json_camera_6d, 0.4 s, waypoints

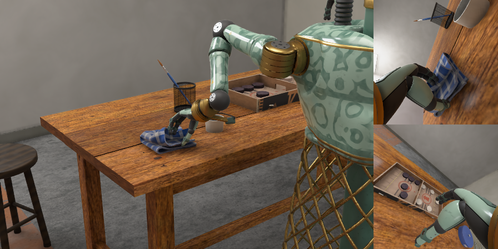R 496 -354 1664, 2 94 34, -28 -32 90, 81, tips 13 -10 103, 18 89 104, 3 90 105. L -24 36 1469, -42 85 32, 50 51 -70, 47, tips 13 -9 104, 18 -69 105, 3 -69 105. Camera 580, -2 -94 -35
{"right": {"position": [0.496, -0.354, 1.664], "rotation": [-0.960, 0.115, -0.256, -0.280, -0.322, 0.904], "gripper": 0.081, "thumb": [0.013, -0.010, 0.103], "index": [0.018, 0.089, 0.104], "middle": [0.003, 0.090, 0.105]}, "left": {"position": [-0.024, 0.036, 1.469], "rotation": [0.758, 0.137, 0.638, 0.496, 0.513, -0.700], "gripper": 0.047, "thumb": [0.013, -0.009, 0.104], "index": [0.018, -0.069, 0.105], "middle": [0.003, -0.069, 0.105]}}

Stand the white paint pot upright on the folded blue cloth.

{"right": {"position": [0.496, -0.354, 1.664], "rotation": [-0.960, 0.116, -0.256, -0.280, -0.323, 0.904], "gripper": 0.081, "thumb": [0.013, -0.010, 0.103], "index": [0.018, 0.089, 0.104], "middle": [0.003, 0.090, 0.105]}, "left": {"position": [-0.022, 0.003, 1.447], "rotation": [0.881, -0.097, 0.462, 0.463, 0.374, -0.803], "gripper": 0.047, "thumb": [0.013, -0.009, 0.104], "index": [0.018, -0.068, 0.106], "middle": [0.003, -0.069, 0.105]}}
